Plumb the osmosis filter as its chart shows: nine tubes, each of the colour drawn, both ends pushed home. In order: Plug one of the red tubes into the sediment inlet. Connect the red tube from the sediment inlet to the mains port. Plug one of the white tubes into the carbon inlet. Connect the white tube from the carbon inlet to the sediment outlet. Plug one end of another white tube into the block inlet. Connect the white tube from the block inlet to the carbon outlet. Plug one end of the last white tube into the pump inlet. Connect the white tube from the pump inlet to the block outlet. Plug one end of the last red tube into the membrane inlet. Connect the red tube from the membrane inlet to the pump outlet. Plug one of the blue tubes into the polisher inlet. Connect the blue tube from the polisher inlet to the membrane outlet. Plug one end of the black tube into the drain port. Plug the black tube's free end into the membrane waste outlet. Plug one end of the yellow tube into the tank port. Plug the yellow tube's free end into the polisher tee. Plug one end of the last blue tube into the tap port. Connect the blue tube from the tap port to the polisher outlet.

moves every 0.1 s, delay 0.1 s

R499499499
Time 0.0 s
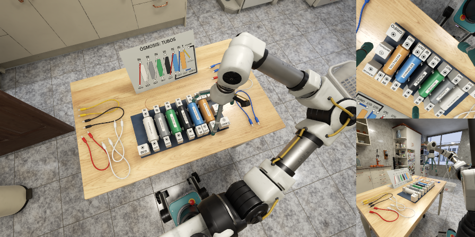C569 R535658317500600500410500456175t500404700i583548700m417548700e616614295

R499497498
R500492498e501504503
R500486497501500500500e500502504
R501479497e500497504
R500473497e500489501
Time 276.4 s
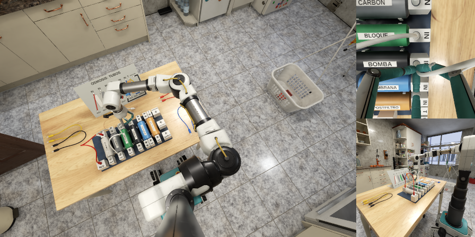C569 R415753343500600500509500600001t500495699i507503700m494505700e502663353

R500502499t500529487i464480480m538477479
R500506499t500530486i463480478m539476478
Rt500531485i462479477m540476476
R500501500i461479477m541475476
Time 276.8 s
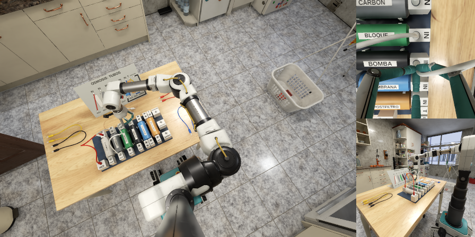C569 R415753343500600500509500600000t500495699i507503700m494505700e502663352

Rt500525489i468483482m533479482
R500500500t500509496i486493493m515490493
Rt500494500i502502499m498500499
Rt500491500i505505499m494502499
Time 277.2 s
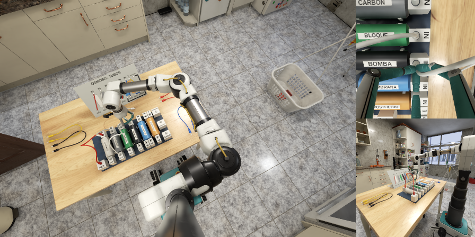C569 R415753343500600500509500600001t500495699i507502700m494505700e502663352

R500501499t500491501i505506500m493503500
Ri504507501
Rt500499500i502501500m499501500
Rt500499500i502501500m499501500
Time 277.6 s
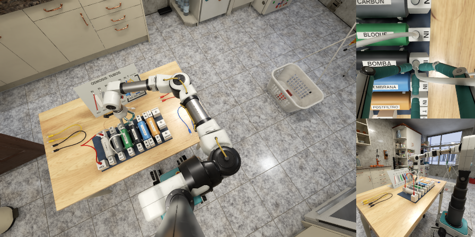C569 R416753343500600500509500600016t500485700i512508700m487507699e502663352

R499492498t500493500i506503500m494504500
R499484499t500490500i508504500m491505500
R499473499m493504500
R500465499
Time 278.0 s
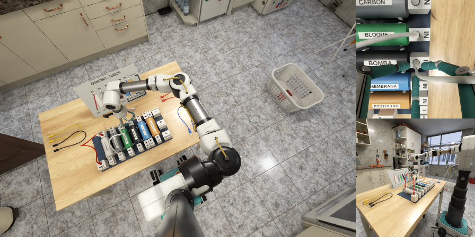C569 R415752342500600500509500600028t500479700i517510700m482510699e502662352

R500458498
R500454498
R500454499500502500500
R499455500501505500500t500502500i499499500m501499500
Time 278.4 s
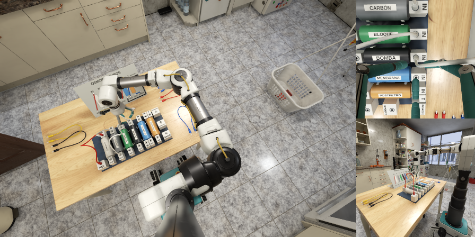C569 R416737343500600500509500600035t500475700i521512700m479512699e503653353

R499463502501511500500t500503499i496498499m504498499
R498473503502518500500t500519494i477487491m523487492
R498486507503527501500t500503500i498499500m502499500
R497497509503534501500t500512497i485491495m514492495
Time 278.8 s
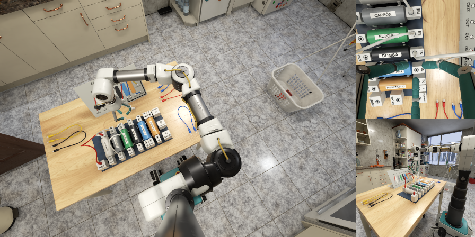C569 R415726344500600501519499598021t500481698i514508698m486508698e504648353

R497505512504538502500t500492504i511506505m489506505
R497508513504540502500t500495502m493504503
R497510513504541503500
R497510514504541504500
